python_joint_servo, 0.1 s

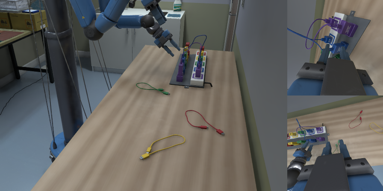R joints -3 12 135 -1 -113 2, 522 -197 1213, 56 1 -83, 1 -100 -1, 30. L joints -28 0 98 -20 -55 -51, 562 34 996, 73 -6 -68, -68 -14 -72, 37. Torso joints 835. Base. Camera 725 -1372 1478, -21 85 -48, 97 24 0
right.servo_j([-0.052, 0.217, 2.349, -0.020, -1.978, 0.035])
right.gripper.move(0.030)
left.servo_j([-0.484, 0.008, 1.715, -0.351, -0.967, -0.890])
left.gripper.move(0.037)
torso.move(0.835)
base.move(0.000, 0.000, 0.000)

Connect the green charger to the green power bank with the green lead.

right.servo_j([-0.053, 0.217, 2.350, -0.023, -1.980, 0.034])
left.servo_j([-0.530, 0.015, 1.681, -0.376, -0.939, -0.993])
